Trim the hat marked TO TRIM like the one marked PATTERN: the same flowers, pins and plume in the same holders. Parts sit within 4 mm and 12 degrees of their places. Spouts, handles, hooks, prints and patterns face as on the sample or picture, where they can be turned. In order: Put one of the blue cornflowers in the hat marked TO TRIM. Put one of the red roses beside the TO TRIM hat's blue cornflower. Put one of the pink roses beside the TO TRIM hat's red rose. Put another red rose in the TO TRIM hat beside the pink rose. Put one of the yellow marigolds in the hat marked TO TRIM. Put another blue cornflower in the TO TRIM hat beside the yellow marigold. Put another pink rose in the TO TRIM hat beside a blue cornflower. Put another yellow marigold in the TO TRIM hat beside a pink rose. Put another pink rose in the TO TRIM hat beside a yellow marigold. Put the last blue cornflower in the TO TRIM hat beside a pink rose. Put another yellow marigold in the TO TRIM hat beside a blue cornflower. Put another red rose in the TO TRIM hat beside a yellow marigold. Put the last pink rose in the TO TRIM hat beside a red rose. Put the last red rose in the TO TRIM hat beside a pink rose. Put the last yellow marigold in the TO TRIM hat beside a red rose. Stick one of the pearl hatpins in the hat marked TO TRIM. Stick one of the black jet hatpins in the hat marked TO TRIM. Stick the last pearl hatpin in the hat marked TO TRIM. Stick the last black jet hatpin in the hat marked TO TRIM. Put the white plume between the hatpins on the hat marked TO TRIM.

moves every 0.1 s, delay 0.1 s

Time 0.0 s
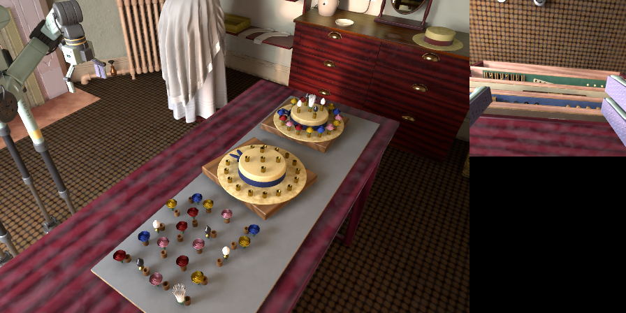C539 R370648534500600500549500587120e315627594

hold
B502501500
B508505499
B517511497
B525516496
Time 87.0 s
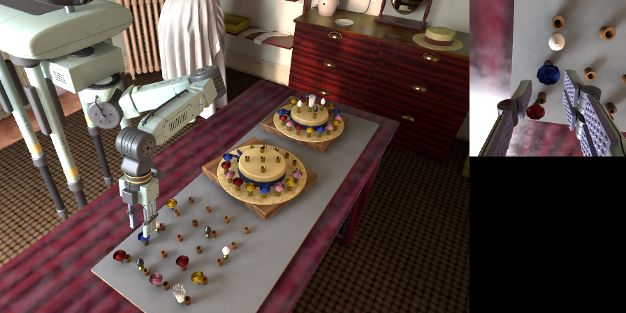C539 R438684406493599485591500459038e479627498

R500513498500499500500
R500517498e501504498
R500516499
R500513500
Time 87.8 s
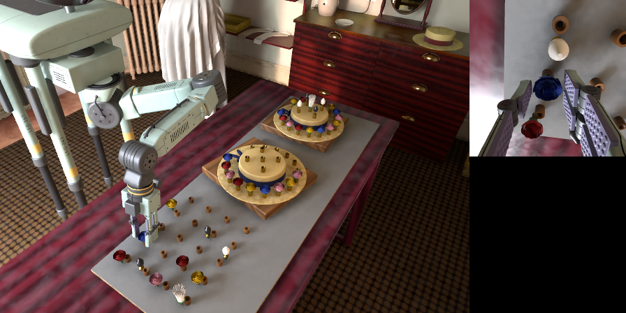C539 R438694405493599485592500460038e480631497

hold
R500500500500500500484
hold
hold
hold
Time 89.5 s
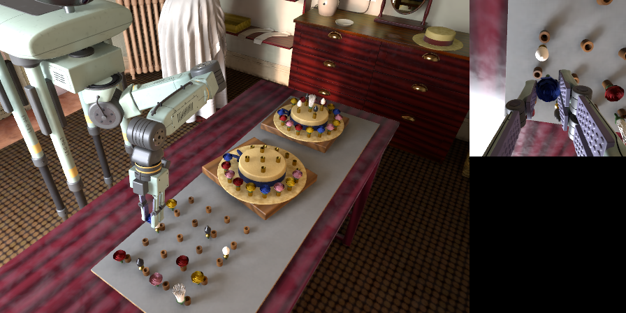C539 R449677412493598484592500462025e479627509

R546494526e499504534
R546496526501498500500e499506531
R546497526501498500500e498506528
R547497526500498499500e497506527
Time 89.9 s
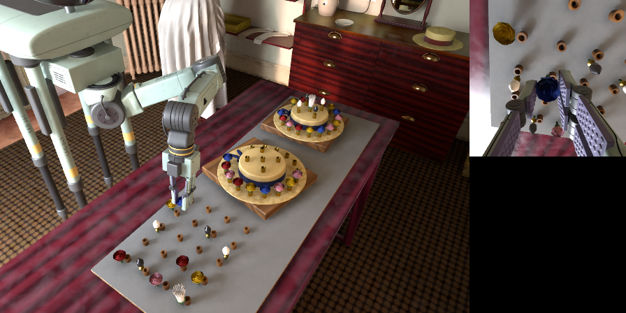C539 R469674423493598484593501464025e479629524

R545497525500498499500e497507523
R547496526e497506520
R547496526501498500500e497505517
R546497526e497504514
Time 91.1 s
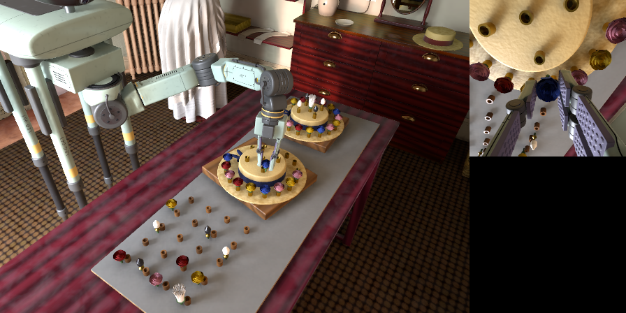C539 R529669459495599484596501472025e477634535

R545499525500498499500
R543503524500498499500
R536509519500498499500
R527513513500498499500
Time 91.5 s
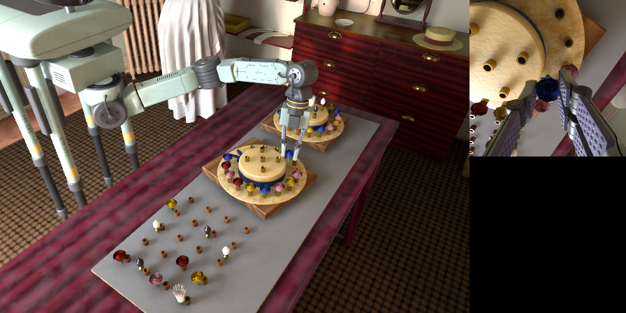C539 R547670470495598483597501475025e479635529

R516513507
R506510502501499499500
R501506500
R500502499
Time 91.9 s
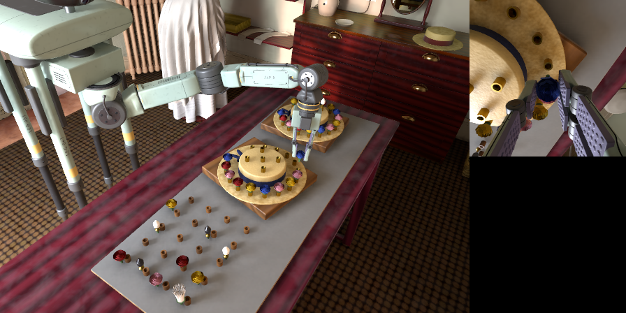C539 R553675473496599484597500476025e480637527

hold
hold
R500506499
R500512499e500502503
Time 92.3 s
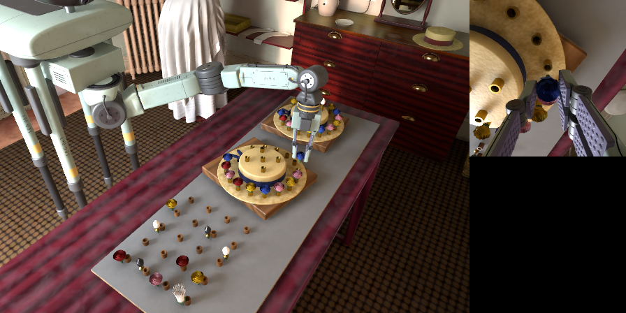C539 R553675473496599484597500476025e480637527

R500515500
R500513500
R500511500
R500508500
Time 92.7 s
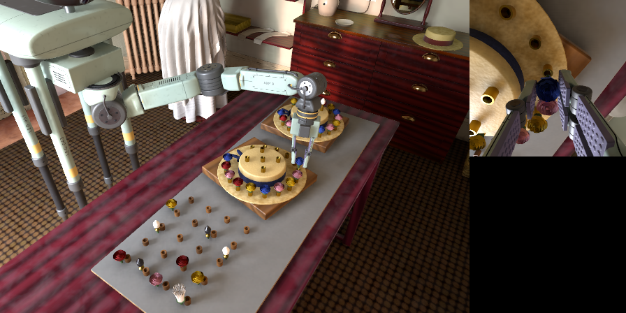C539 R553682472496599484597500476025e480640529

R500507500
R500507500
R500506500
R500504500
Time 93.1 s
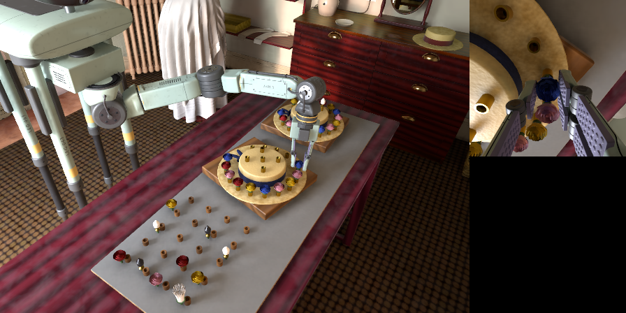C539 R553685472496599484597500476025e480641529

R500503500
R500503500
hold
hold
R500501500500500500514
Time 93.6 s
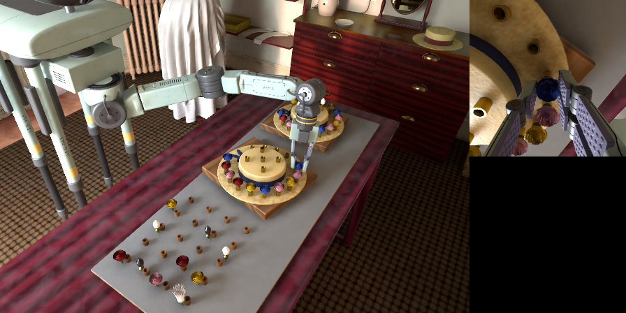C539 R553685472496599484597500476025e480642530

hold
hold
hold
hold
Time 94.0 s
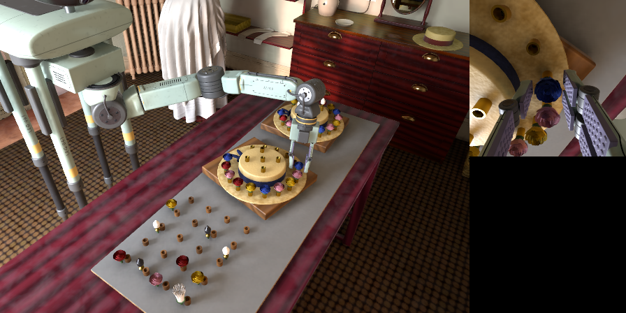C539 R553686472496599484597500476039e480642530

hold
R500497500
R500492500
R498482499
R495471499
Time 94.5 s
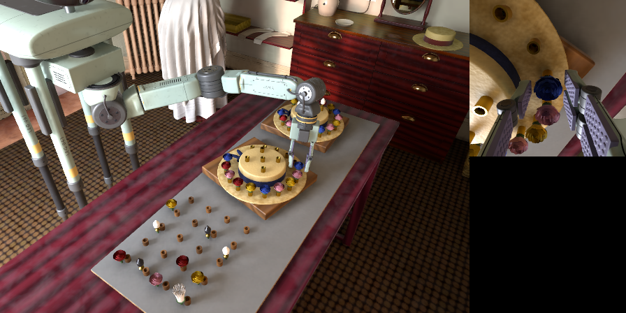C539 R553683472496599484597500476039e480640529

R485469495e496483504
R470473490500499500500e493485516
R458483486e491490524
R453493485500498501500e491496525
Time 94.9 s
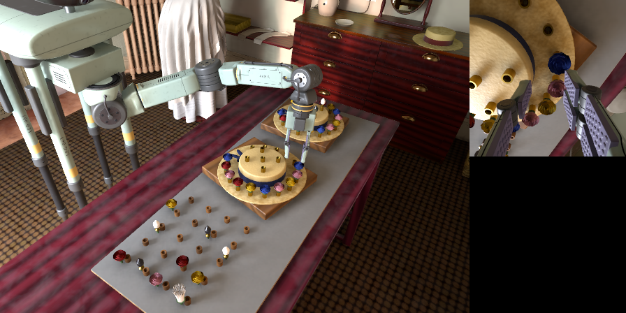C539 R546672470497599484597499477039e478635532

R452500485e492500522
R451503484e493501519
R451505484499499501500e494501516
R451505484e494500514
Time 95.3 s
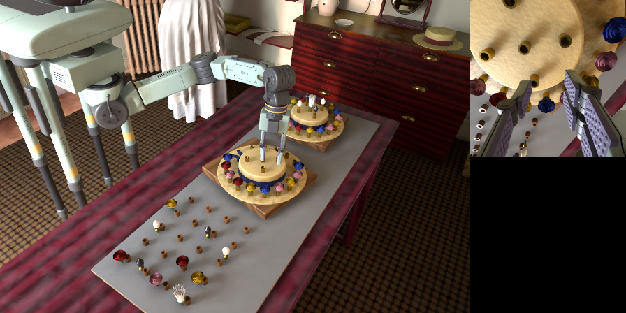C539 R523671462497599484598499479039e474634544

R450505484500499501500e496500509
R451504483500499501500e497499506
R451505483500499501500e498498503
R452505484500499501500e499497500
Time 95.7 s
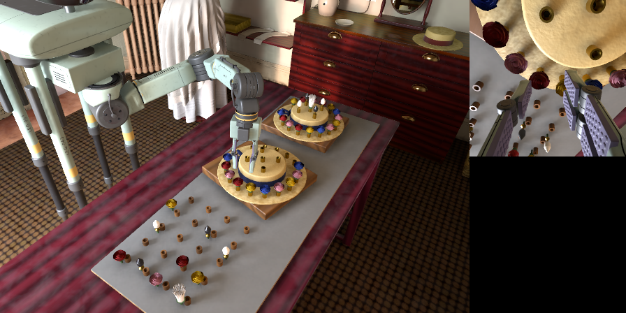C539 R502673454498599484598499481039e472633547

R452505484500499501500e500496498
R451505483499499501500e500494496
R451505483499499501500
R450505484500499501500
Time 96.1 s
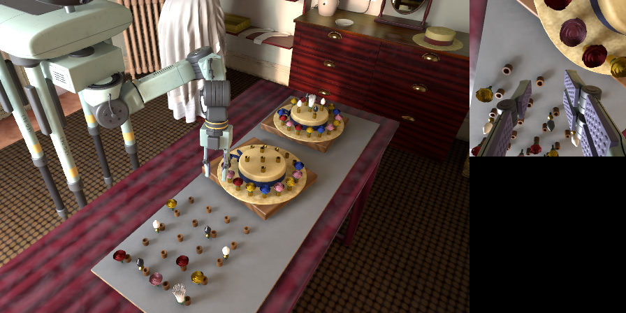C539 R481675447498599483598499482039e472630545

R451506484500499501500e504493486
R454508484500499501500e504491484
R459511486500499501500e504492484
R469514490500499501500
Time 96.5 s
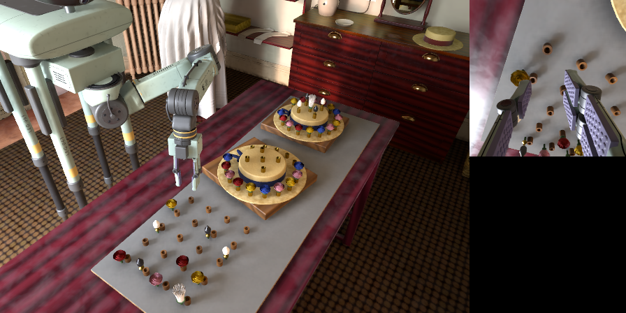C539 R460678440498599484599499484039e474627538

R479514493
R489512496499499501500
R496508499
hold
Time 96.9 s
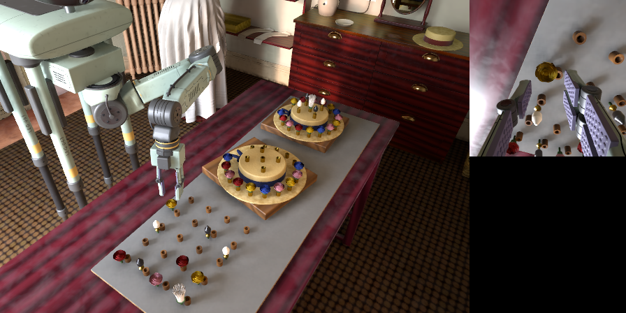C539 R452684437497599483599500486039e475627536

R500500500500500500500
hold
hold
R500507500
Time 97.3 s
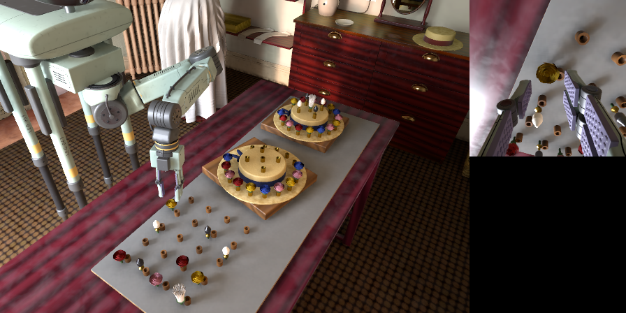C539 R452684437497599483599500486039e475627535

R500513500
R500516500
R500516500
R500513500e501503500
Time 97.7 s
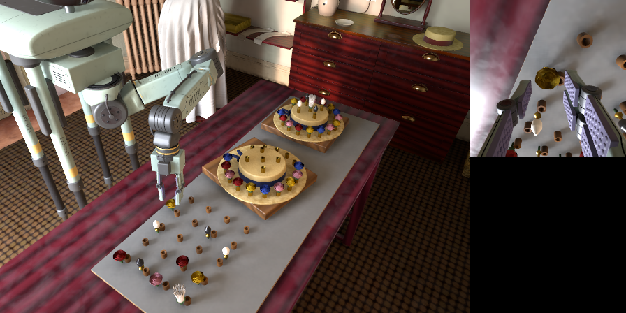C539 R452689437497599483599500486039e476630535

R500510500e500500499
R500507500
R500504500
hold
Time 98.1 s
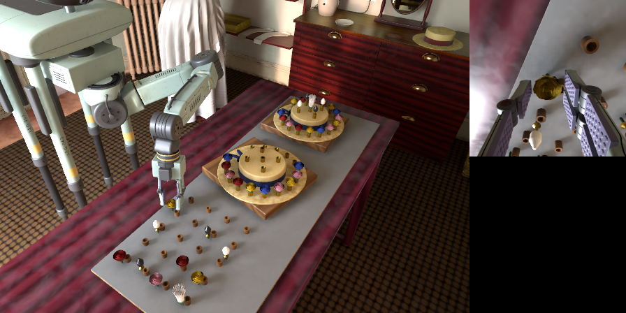C539 R452694437497599483599500486039e476631535

hold
R500500500500500500483
hold
hold
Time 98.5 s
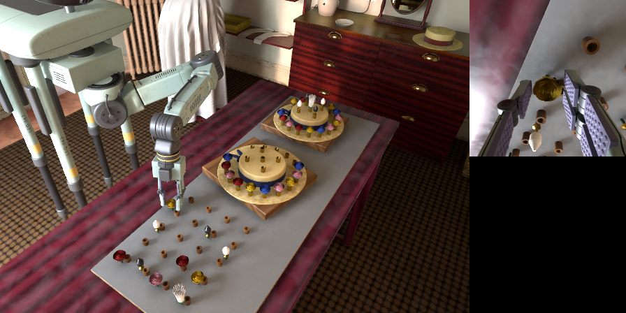C539 R452694437497599483599500486033e476631535

hold
hold
hold
hold
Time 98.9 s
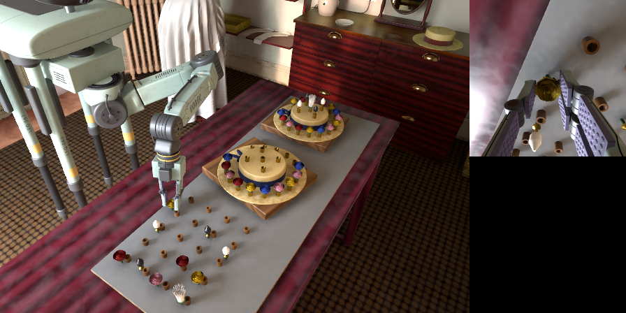C539 R452694437497599483599500486027e476631535

hold
R500495500500500500494
R500487500
R503475501
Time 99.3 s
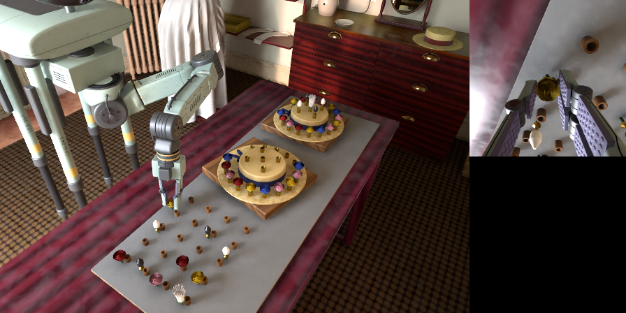C539 R452691437497599483599500486026e476630535

R509466504
R521466510500499500500e491489514
R534470515
R543478519500499500500
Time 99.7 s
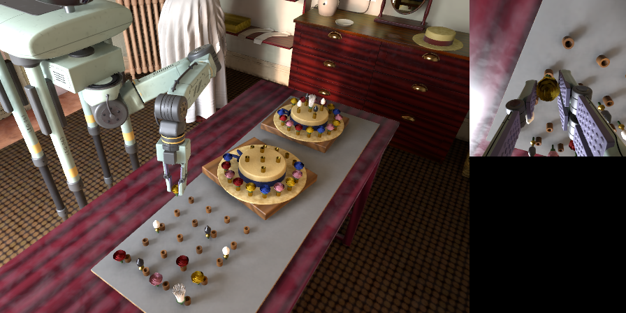C539 R461677441498598483599500487025e473627541

R548486521500498500500
R550492522e493506518
R548494522501499499500e494503514
R549494522501498499500e496504510
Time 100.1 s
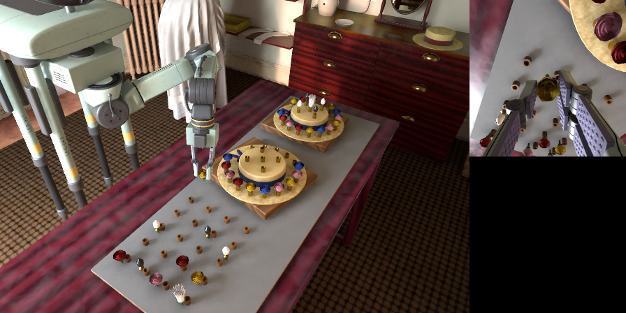C539 R479673450497598483599501488025e471630548

R550495522e497505508
R550495522e498504505
R549494522500499499500e499502503
R549494522500498499500e501502500
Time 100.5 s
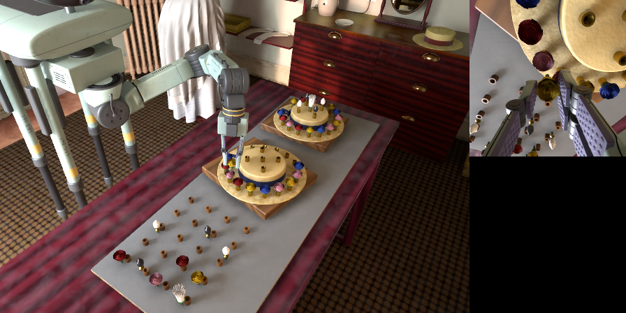C539 R503670461498598483600501490025e469632552

R548495521e503501496
R549495521501498499500e504501493
R549495521e505500490
R550495522500499499500e506499487
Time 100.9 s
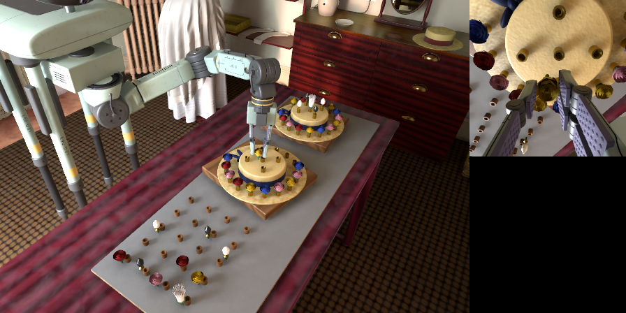C539 R522668470498599483600501493025e470633550

R549496521500499499500e507498484
R548500520500498499500e509500481
R546505519e509501479
R536513515501499499500
